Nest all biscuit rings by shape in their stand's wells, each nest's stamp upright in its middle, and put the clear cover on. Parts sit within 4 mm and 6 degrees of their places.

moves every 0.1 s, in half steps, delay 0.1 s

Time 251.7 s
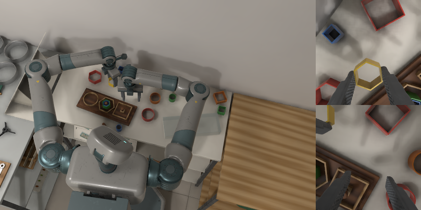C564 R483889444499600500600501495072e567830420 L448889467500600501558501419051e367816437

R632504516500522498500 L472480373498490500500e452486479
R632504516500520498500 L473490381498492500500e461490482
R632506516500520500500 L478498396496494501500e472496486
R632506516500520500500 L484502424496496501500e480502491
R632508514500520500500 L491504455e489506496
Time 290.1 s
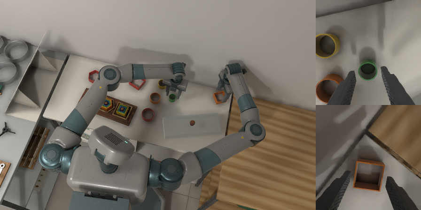C564 R605896458500600500529500404073e618828374 L535896455500600500596500471052e453816433

R497496496
hold
hold
R498506498 L498506498
R498518498 L498518498
R498528498 L498528498
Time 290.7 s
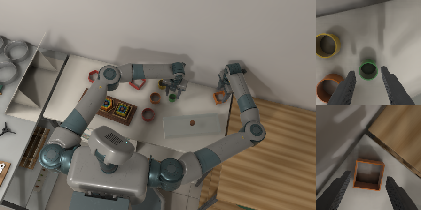C564 R605897458500600500529500404073e618829373 L535897455500600500596500471052e454817433

R498532498 L498532498
R498526498 L498526498
R498518498 L497518496
R498508498 L497508496
hold
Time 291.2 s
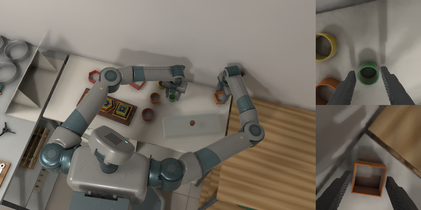C564 R605903458500600500529500404073e618831373 L535903455500600500596500471052e454820432

hold
R498496498500500500486 L498498498500500500486
hold
hold
hold
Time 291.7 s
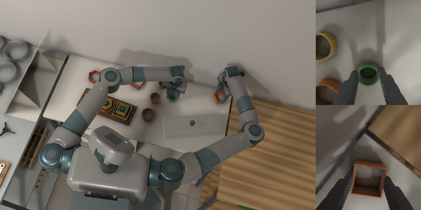C564 R605903458500600500529500404062e618831373 L535903455500600500596500471041e454820432

R498494498500500500496 L498494498
R498472498 L498472498500500500496
R496446499 L496446499
R477436494502496500500 L475438496
R449444488500492500500 L448446494e449462522
R416460481500484500500e497484509 L416460493e414464534
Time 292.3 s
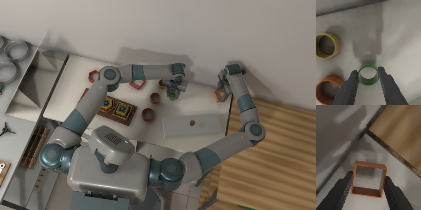C564 R603895457500600500530500405062e619828373 L534895454500600500596500471041e450815434

R389468477500480500500 L390466493e395468539
R372476473500476500500 L373474491e376476537
R366480472500476500500 L367478488e373480532
R364484471498474500500 L365482489e372480524
R364486471498474500500 L365482489e371480516
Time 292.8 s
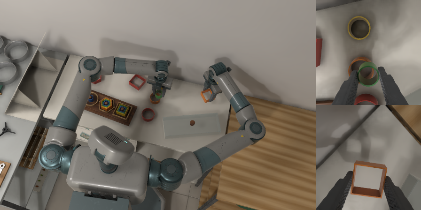C564 R579890453501600501545500410062e616826377 L510889453500600501596500471041e423808442

R366488470498474502500 L365484489e374484510
R364488473498476502500 L365486489e375490503
R364488473498476502500 L365488491e370488496
R364488473500474500500 L363490491
R364488471500474500500 L363490489
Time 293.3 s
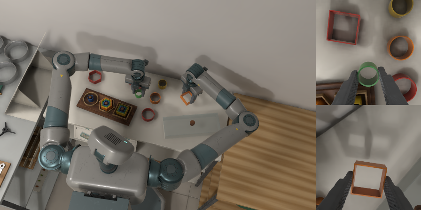C564 R550887447500600500561500420062e609827388 L481886451500600500596500471041e394804442

R364490471500474500500 L363492489
R364492473500474502500 L365492489
R364492473500474502500 L365494491e375500463
R364494473500474500500 L365496491e378500456
R366494470500476500500 L365498491e377502448
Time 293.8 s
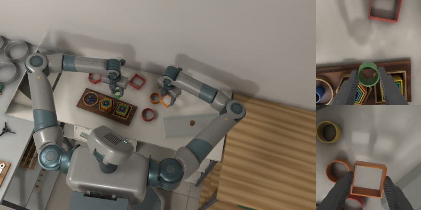C564 R521886442500600500575500434062e594828404 L452885449500600500596500471041e366804435

R366496470498476500500 L365502489e380504442
R366496470498474502500 L369504488
R364496473500474502500 L383504490
R366498472500474502500 L403504491
R366500472500474500500 L438502493
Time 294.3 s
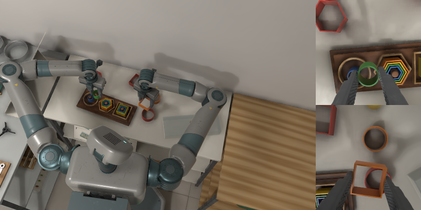C564 R492885436500600500586500449062e571829418 L424886448500600500596500471041e342805422

R370502472500476500500
R385502475500478502500
R406502478500482502500
R439500485500488502500
R470500490
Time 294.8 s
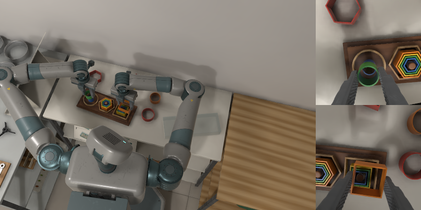C564 R467886431500600499593499464062e549829426 L419886447500600500596500471041e340806420

L502498498
hold
hold
hold
hold
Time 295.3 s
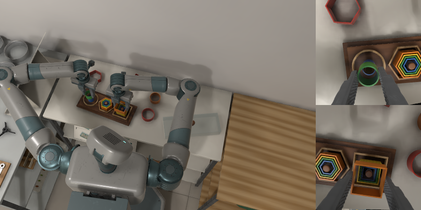C564 R465886430500600500594500465062e548829426 L419886447500600500596500471041e339806420

hold
R504498497 L504498497
R506500497
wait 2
R502498498
hold
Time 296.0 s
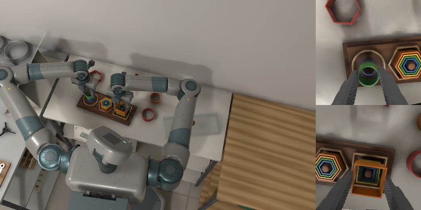C564 R465886430500600500594500465062e549829426 L419886447500600500596500471041e340806420

hold
R500508500 L504508497
R500524500 L504522497
R502546500 L504544497
R502560498 L502560498e505528507
R502554498 L502554498
R502536498 L502534498
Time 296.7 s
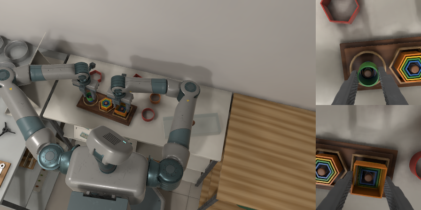C564 R465894431500600499594500465062e549835425 L419894447500600499596500471041e341810421

L502514498
R502504498502498500510 L501504496500500500510
R502500498500498500508 L502500498500500500508
hold
hold
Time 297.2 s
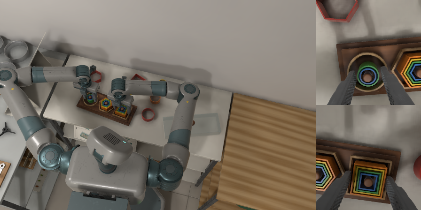C564 R465898431500600500594500466070e549837425 L419898447500600500596500471049e341811422

R502494498 L502492498
R502470498 L502468498
R504444499 L500444502
R521444515 L502446526502494500500
R546464533 L503466556500486500500
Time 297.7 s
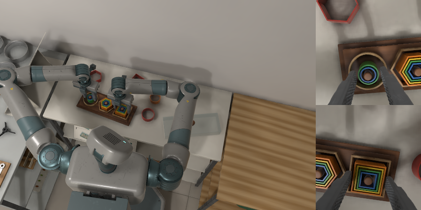C564 R465892431500600500594500466070e550832425 L419892448500600500596500471049e340808421

R574484557 L506490592500478500500
R593494575500498500493 L506506618500472500533e546504533
R602498581 L506518633500470500500e557512540
R606500583502496500500 L507524635502468502500e565516542
R606504583 L506528616502472502500e565522540
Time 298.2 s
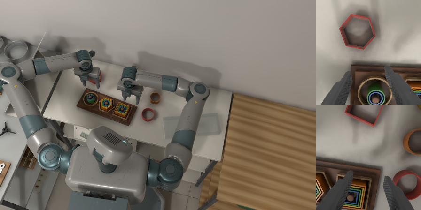C564 R482890445500600499594500467063e565830421 L420892470500600499599500489082e350809428

R606508585 L505524594502478502500e556518532
R606512585500498500500 L503514558502486500500
R606516585500496500500 L500506528
R604518583
R602518581 L500498500
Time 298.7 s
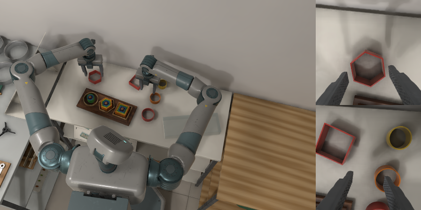C564 R504892464500600499595500470063e576830416 L421896486500600499600500501082e357811432

R590518573502498500500
R574516559
R546510535
hold
hold
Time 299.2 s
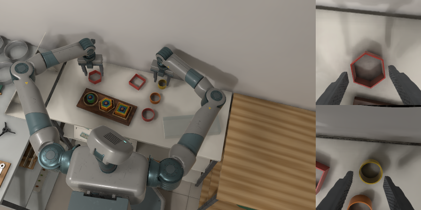C564 R520896477499600499596500471063e578830414 L421896486500600499600500501082e356811432

hold
hold
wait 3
R498498498
hold
hold
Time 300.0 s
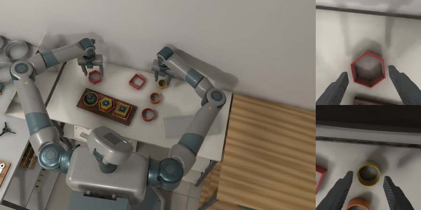C564 R520896477500600500596500471063e578830414 L421896486500600499600500501082e356811432

hold
R502510498 L502510498
R502520498 L502520498
R502532498 L500530498
R502532500 L500532498
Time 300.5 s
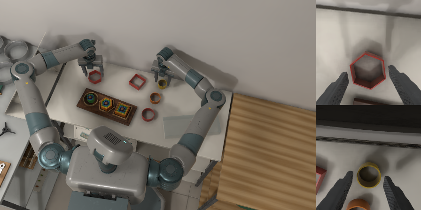C564 R521899477500600500596500471063e578832414 L421899486500600499600500501082e357813432

R502528498 L500526498
R500518498 L502518498
hold
hold
hold
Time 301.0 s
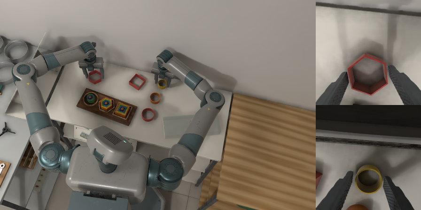C564 R521903477500600500596500471063e578834414 L421903486500600499600500501082e357815432

R502498498500500500486 L500498498502500500486
hold
hold
R500498498
R500482498502500500496 L500484498500500500496
R500454498 L500456498
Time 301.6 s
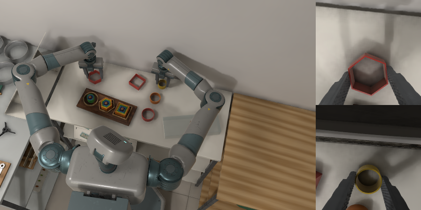C564 R521903477500600500596500471051e578834414 L421903486500600500600500501071e357815432

R487438494 L492438487
R466440487 L475438469
R436456478 L453452445e446474468
R404464470 L431460424e424478451
R383470464 L417468408498500500500e409484437
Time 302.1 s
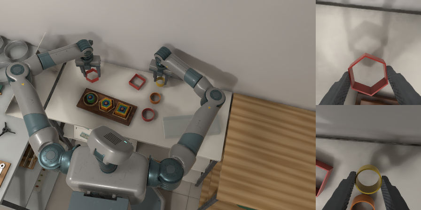C564 R514893475500600500596500471051e574828417 L416892480500600501600500501071e347809426

R374476461 L409474399e403490426
R372480459 L409480397e404492418
R373484461 L409486395
R373484461 L409488395
R373484461 L407492395
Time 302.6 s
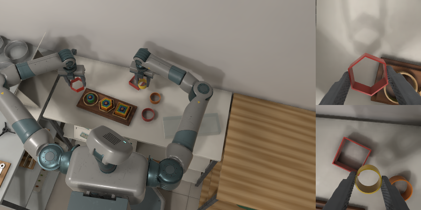C564 R487888467500600500596500471051e557827424 L396888459500600501600500501071e326808407

R372486459 L406496393
R372488459 L408498393
R372492459 L416498402
R372494459 L428500416
R372494459 L450500439
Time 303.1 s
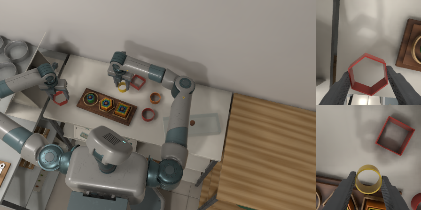C564 R459886459500600500596500471051e535826429 L377887437500600500600500501071e309813382

R372496459 L472500466
R373496461
R373498461
R383500464
R397502465500498502500
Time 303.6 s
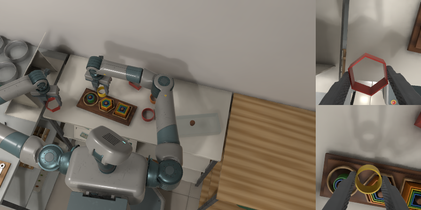C564 R428886450500600500596499471051e510825428 L371888432500600500600500501071e307814377

R427502475
R461500486
hold
hold
hold
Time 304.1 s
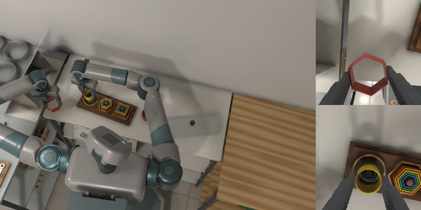C564 R419886447500600500596500471051e501825427 L371888432500600500600500501071e307814378

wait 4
R504498497
hold
hold
hold
R504508497
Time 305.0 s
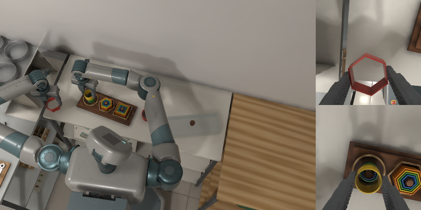C564 R419886447500600500596500471051e502825427 L371888432500600500600500501071e307814378

R506524497
R506546499
R504560499
R502554498
R502534498
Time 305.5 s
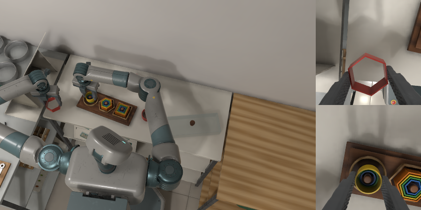C564 R419896447500600500596500471051e502830426 L371888432500600500600500501071e307814378

R502516498
R502504498500500500510
R502500498500500500508
hold
hold
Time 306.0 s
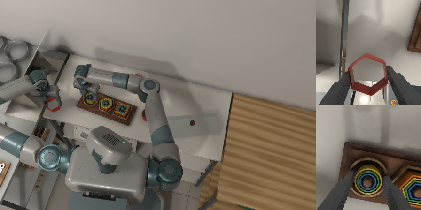C564 R419898447500600500596500471059e502831426 L371888432500600500600500501071e307814378

R502492498
R502468498
R506444499500502500500 L506496497
R526446510500504500500 L528494500500498500500e510488523
R552464522500508500500 L557490503500496500500
R583482540500512500500 L590484508500494500500
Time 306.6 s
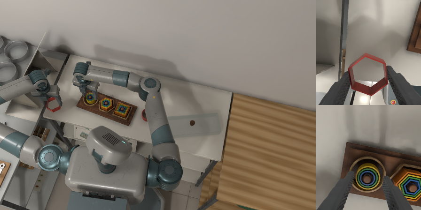C564 R423890449500600500595500469059e505827427 L375887432500600500600500503071e308812381

R605492550500514500523 L615482510500494500500
R618496556500516500500e592508508 L629482510500492500500
R622500556500516500500 L633486510500492500500
R622504556500516500500 L633488510500492500500e591474613
R620508558500516500500 L633492510500492498500e596476607
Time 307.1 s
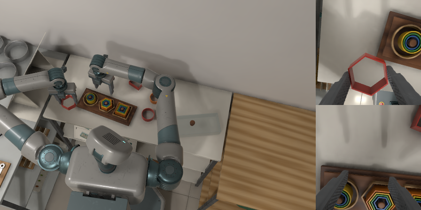C564 R444890460500600500592500460082e526827429 L398884435499600500600501508071e323807405

R620512558500516500500 L633496510500492498500e605482603
R620514558500518500500 L633502510502492498500e610488596
R622518558500518500500 L633506510502492500500e615492591
R618520556502516498500 L631508510502492500500
R605518548502514498500 L617508510500494498500
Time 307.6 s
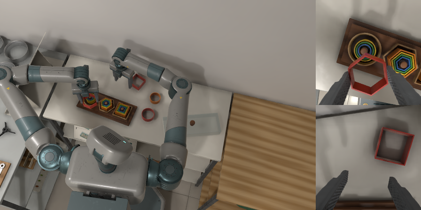C564 R472893474499600500585500448082e544829427 L429885438499600500599501514071e348803426

R585516537502512500500 L594508508500494498500
R554510524500508500500 L559504503
hold
hold
hold
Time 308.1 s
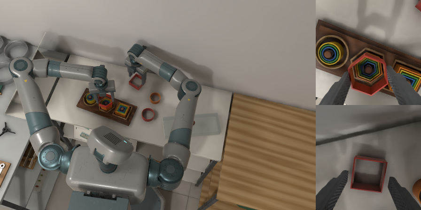C564 R484896480499600500582500443082e550830426 L442886439500600500599500517071e359804432

hold
hold
R502508498 L500510498
R502520498 L500524498
R502532498 L500548498
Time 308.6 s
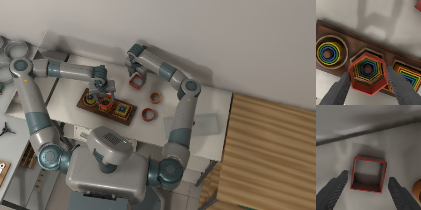C564 R484897480500600500582500443082e550831426 L442887439500600500599500517071e359805432

R502534498 L502562498
R502526498 L502554498e509530507
R500518498 L502534498
L500514498
L502504498
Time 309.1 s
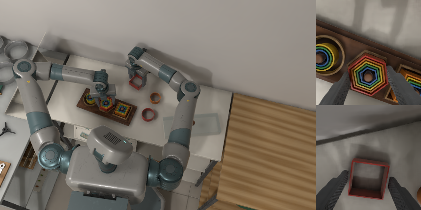C564 R484903480500600500582500443082e549834425 L442897439500600500599500517071e360810433

hold
R502498498500500500486 L502502498500500500510
L502502498500500500508
hold
hold
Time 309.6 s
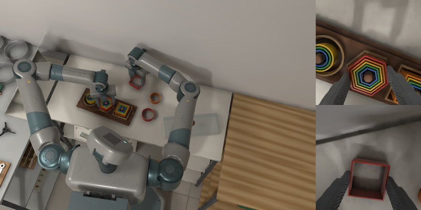C564 R484903480500600500582500443072e549834425 L442897439500600500599500517071e360810433

R502498498500500500496
hold
R502494498 L500494498
R502468498 L500468498
R504442497 L504442499
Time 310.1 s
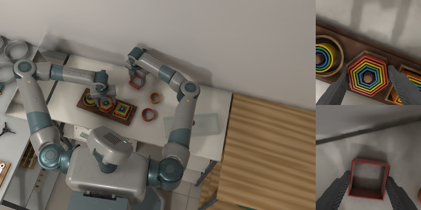C564 R484902480500600499582500443072e549833425 L442897439500600499599500517079e360810433

R525434492 L527444504
R552444484 L556462507
R589458474 L589480514500498502500
R614466468 L613486523500496500493
R632470463 L625492525e625496537
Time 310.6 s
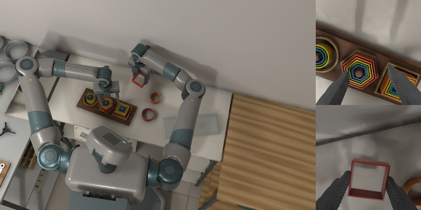C564 R493891477500600500582500443072e562827422 L452889441500600500598500518079e372806438

R636476461500500500500 L629498524502496500500
R637482458 L629504524
R637486458 L629510522
R638490460 L629516524502498498500
R636494461 L627518525502496498500
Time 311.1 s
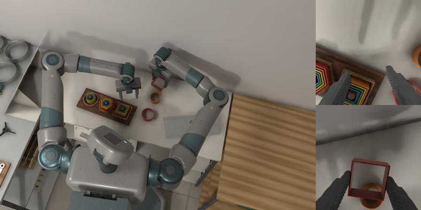C564 R523887469500600501582501443072e587826409 L480890447499600500598501520072e399807443

R636498461 L625520525e628524500
R634498461 L621522524e629524494
R618500465 L607522522502498500500
R595500471 L588518519
R556500481 L552512512502498498500
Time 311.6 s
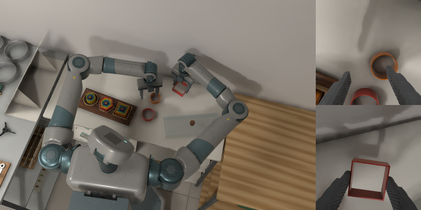C564 R551887462499600500582501443072e605825393 L506894452499600499598501522072e425812442

R525498490
hold
hold
hold
hold
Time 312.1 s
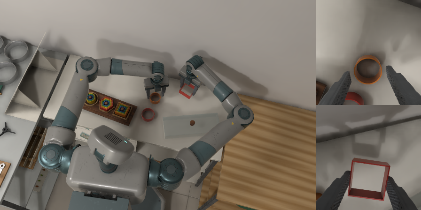C564 R556887460500600500582500443072e606825391 L511896453500600500597500523072e427813442

L500498498
hold
R494498499 L496498499
hold
hold
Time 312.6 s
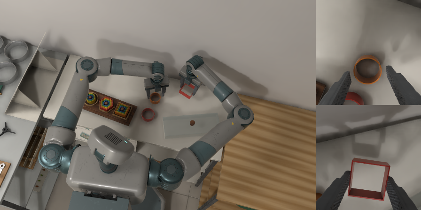C564 R556888460500600500582500443072e606825391 L511896453500600500597500522072e427813442

hold
hold
L500510498
L500522498
L500532498
L498534498
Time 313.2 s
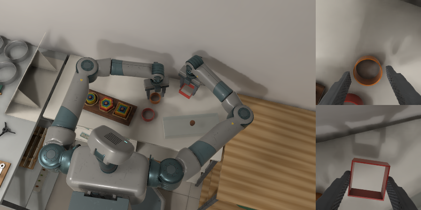C564 R556888460500600500582500443072e606825391 L511899453500600500597500522072e428815442

L498526498
R498496498 L498516498
L498508498
hold
hold
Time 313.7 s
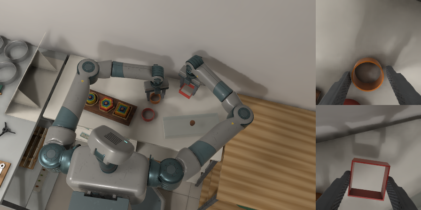C564 R556887460500600500582500443072e606825391 L511903453500600500597500522072e428818442

L498498498500500500486
hold
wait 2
L498492498500500500496
L498468498
R493498497 L493442497e498464500
